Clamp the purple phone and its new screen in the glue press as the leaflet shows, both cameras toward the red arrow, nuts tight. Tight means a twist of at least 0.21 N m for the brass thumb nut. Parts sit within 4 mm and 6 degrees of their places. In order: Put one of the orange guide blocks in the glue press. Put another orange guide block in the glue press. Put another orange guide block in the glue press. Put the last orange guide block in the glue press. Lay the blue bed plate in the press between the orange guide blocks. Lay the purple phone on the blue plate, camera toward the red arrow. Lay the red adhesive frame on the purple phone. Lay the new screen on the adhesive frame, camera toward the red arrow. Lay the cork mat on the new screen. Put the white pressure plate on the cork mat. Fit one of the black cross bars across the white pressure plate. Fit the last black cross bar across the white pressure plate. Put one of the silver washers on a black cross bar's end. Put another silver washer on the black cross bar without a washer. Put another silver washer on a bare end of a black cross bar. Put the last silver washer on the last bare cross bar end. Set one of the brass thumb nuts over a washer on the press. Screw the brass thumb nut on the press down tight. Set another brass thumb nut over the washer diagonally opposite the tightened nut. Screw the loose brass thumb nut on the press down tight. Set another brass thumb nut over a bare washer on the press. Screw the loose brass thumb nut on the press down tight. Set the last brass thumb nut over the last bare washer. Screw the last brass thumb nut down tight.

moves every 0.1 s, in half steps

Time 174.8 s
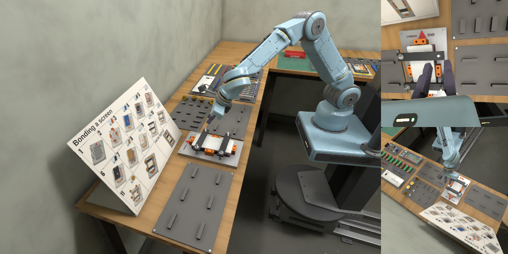C537 R513634441454588511522500598025e604553466

R478506598500518500500
R478508598500516500500
R475510599500516500500
R476512597500516500500
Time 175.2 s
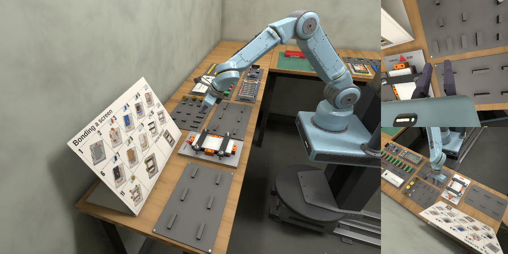C537 R508636463456588516535500594025e602553475

R476516597500518500500
R476516597500518500500
R476518597500516500500
R477520599500516500500
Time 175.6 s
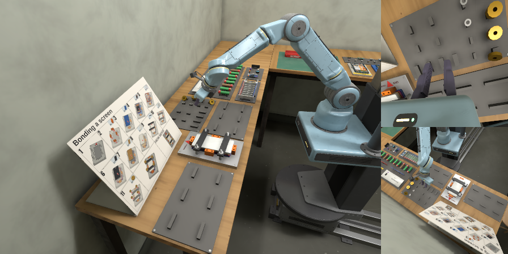C537 R503640484458588522546500589025e598557483

R478520596500516500500
R479522592500516500500
R479526583500514500500
R485524560502510500500
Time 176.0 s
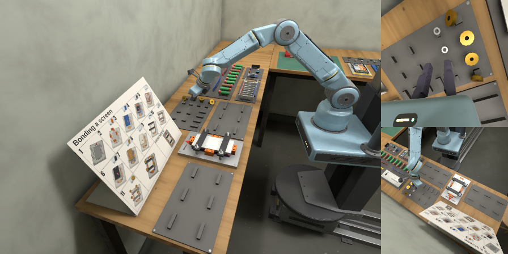C537 R499645504462588526556500583025e593563491

R493516527
R500506502
R500502498500500500500
hold
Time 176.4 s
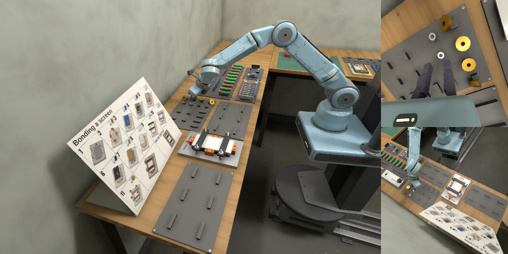C537 R498646505462588527557500582025e592565492

R500500500
hold
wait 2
R493516502500500500496
R488532507
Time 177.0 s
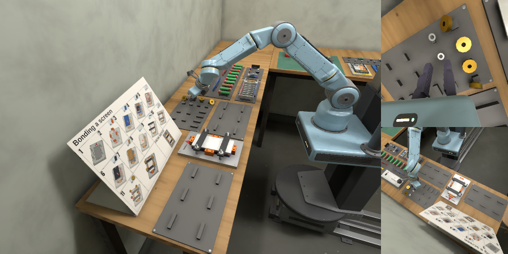C537 R497649506462588527557500582021e591566492

R485534509498500500500
R489524510
R492520508
R493518504
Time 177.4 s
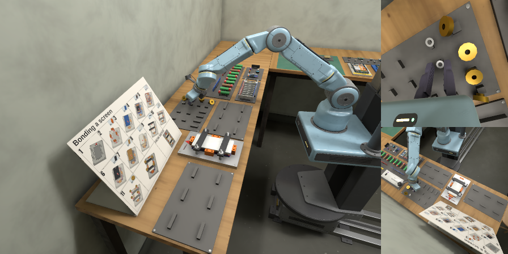C537 R495654508462588527557500582021e588571494

R494510500
hold
hold
R500500500500500500490
hold
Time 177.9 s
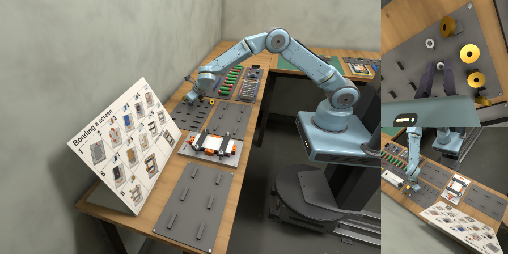C537 R494655508462588527557500582021e587572494

hold
hold
hold
R500500500500500500495
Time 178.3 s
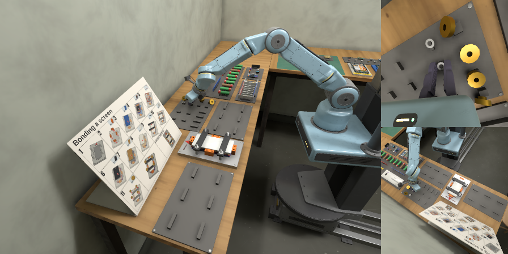C537 R494655508462588527557500582014e587572494

hold
hold
R500474500
R501450494
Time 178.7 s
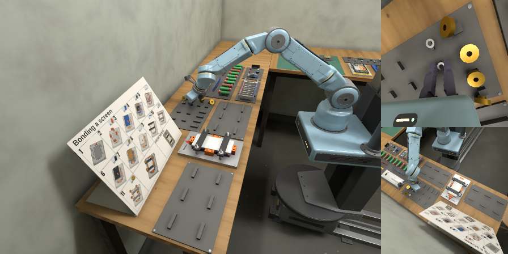C537 R494653508462588527557500582014e588571494

R506442475500496500500
R512450450500492500500
R519462422500486500500
R524476405500484500500
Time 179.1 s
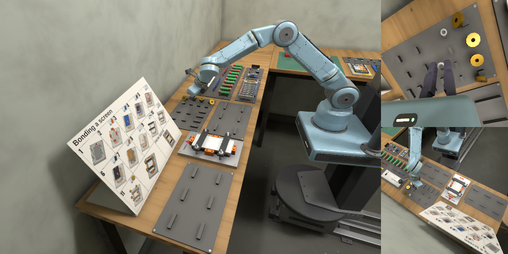C537 R497642497460588524552500586014e593564490

R525486401500484500500
R525488399500482500500
R525488399500482500500
R524490397500482500500
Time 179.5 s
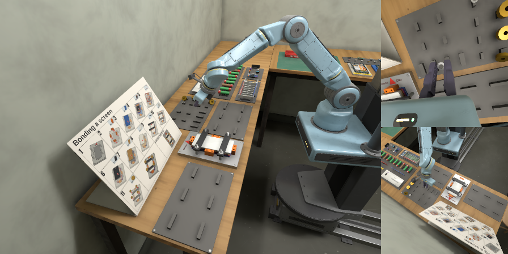C537 R502639475457588519540500592014e597558481

R523494399500482500500
R525496397500482500500
R525498397500482500500
R525500399500482500500
